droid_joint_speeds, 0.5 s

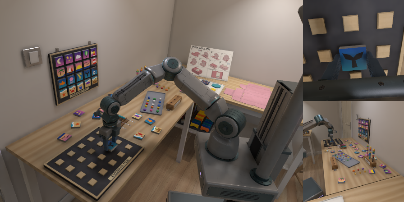R joints -145 -62 -115 94 -62 66 71, 611 42 845, 1 0 -100, -41 -91 0, 49. Torso joints 479. Base. Camera 407 804 1536, 3 -88 -48, -99 -8 9

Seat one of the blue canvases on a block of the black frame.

[-0.01, -0.04, -0.04, 0.01, -0.04, -0.05, 0.02, 0.61, 0.000, 0.000, 0.000, 0.000]
